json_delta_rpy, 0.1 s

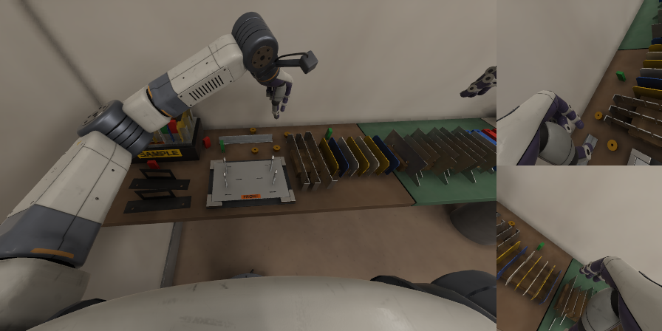R 378 -499 299, 0 0 -100, 100 0 0, 96, tips 15 -12 123, 21 106 124, 4 106 125, -13 107 122, -28 104 102. L 563 -130 186, -3 -9 -100, -81 59 -3, 14, tips 15 -25 125, 16 -64 126, 6 -44 75, -10 -40 66, -22 -39 60. Base. Head -4 52. Camera 125 -5 476, 62 -4 -78, -7 -100 0

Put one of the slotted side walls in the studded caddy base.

{"left": {"position": {"x": -7.7, "y": -7.4, "z": -10.2}, "rotation": {"roll": -0.7, "pitch": 0.3, "yaw": -5.1}, "grip": 0.07, "thumb": {"thumb_x": 0.1, "thumb_y": 3.4, "thumb_z": 0.1}, "index": {"index_x": 0.0, "index_y": 2.6, "index_z": 0.1}}}
